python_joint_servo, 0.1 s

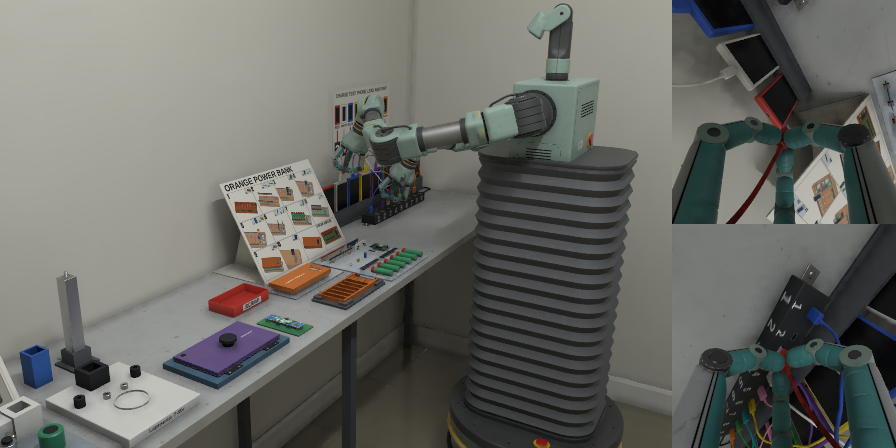R joints 63 22 -78 94 68 -101 102, 600 -83 86, 49 -2 -87, 87 -2 49, 7, tips 0 -8 132, 13 4 132, -13 4 131. L joints 73 22 -63 84 87 -112 87, 660 124 218, 43 -1 -90, -90 1 -43, 7, tips 0 9 131, 11 -5 132, -12 -6 132. Torso joints 386. Base. Camera -471 1924 679, 52 -80 -29, -84 -54 0
right.servo_j([1.093, 0.384, -1.357, 1.641, 1.187, -1.755, 1.778])
right.gripper.move(0.007)
right.move_thumb(0.000, -0.008, 0.132)
right.move_index(0.013, 0.004, 0.132)
right.move_middle(-0.013, 0.004, 0.131)
left.servo_j([1.273, 0.386, -1.106, 1.467, 1.523, -1.953, 1.525])
left.gripper.move(0.007)
left.move_thumb(0.000, 0.009, 0.131)
left.move_index(0.011, -0.005, 0.132)
left.move_middle(-0.012, -0.006, 0.132)
torso.move(0.386)
base.move(0.000, 0.000, 0.000)

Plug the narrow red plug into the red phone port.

right.servo_j([1.084, 0.340, -1.346, 1.472, 1.121, -1.622, 1.635])
right.gripper.move(0.006)
right.move_thumb(0.000, 0.007, 0.118)
right.move_index(-0.012, -0.007, 0.111)
right.move_middle(0.011, -0.007, 0.111)
left.servo_j([1.286, 0.361, -1.097, 1.387, 1.528, -1.939, 1.471])
left.gripper.move(0.004)
left.move_thumb(0.000, -0.003, 0.122)
left.move_index(-0.013, 0.006, 0.109)
left.move_middle(0.012, 0.004, 0.110)
